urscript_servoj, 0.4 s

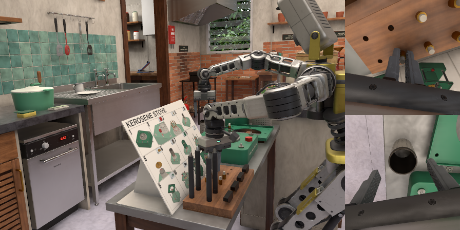R joints 107 13 -124 56 -58 77 106, 576 -129 895, -1 0 -100, -95 -30 1, 83. L joints 81 79 -96 115 82 -78 2, 359 360 801, 0 0 -100, 56 83 0, 11. Torso joints 333. Base. Camera 35 1324 1207, 44 -87 -20, -90 -44 -4
servoj([1.8693, 0.2235, -2.1688, 0.9748, -1.0185, 1.3355, 1.8583]) # right
rq_move(63) # right
servoj([1.4202, 1.3872, -1.6744, 2.0119, 1.4366, -1.3589, 0.0434]) # left
rq_move(230) # left
set_torso([0.333])
set_base([0.000, 0.000, 0.0000])

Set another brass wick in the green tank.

servoj([1.8685, 0.2232, -2.1687, 0.9732, -1.0183, 1.3358, 1.8573]) # right
servoj([1.4638, 1.3761, -1.6257, 2.0510, 1.4786, -1.4427, 0.0845]) # left
rq_move(255) # left
